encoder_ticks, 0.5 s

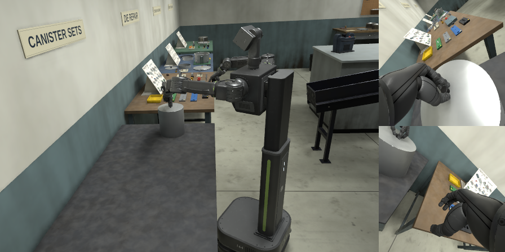R joints 103 79 -106 105 84 -50 13, 524 -376 274, 0 0 -100, 97 25 0, 44, tips 13 11 104, 20 68 105, 5 67 105, -8 34 55, -18 33 50. L joints 94 16 -113 62 108 -34 -4, 664 11 217, 2 -3 -100, -71 71 -4, 10, tips 12 -24 104, 23 -45 106, 5 -47 106, -8 -36 47, -18 -35 43. Torso joints 779. Base. Camera -556 1473 908, 54 -74 -41, -82 -57 -5
3223,2952,840,3238,3000,1481,2198,44,13,11,104,20,68,105,5,67,105,-8,34,55,-18,33,50,3119,2226,765,2748,3274,1662,2001,10,12,-24,104,23,-45,106,5,-47,106,-8,-36,47,-18,-35,43,779,0,0,2048

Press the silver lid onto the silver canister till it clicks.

3222,2951,840,3236,3001,1481,2197,44,13,11,104,20,68,105,5,67,105,-9,34,55,-18,33,50,3118,2226,766,2747,3274,1661,2000,46,13,-6,104,20,-71,104,5,-67,106,-8,-34,52,-18,-34,46,779,0,0,2048
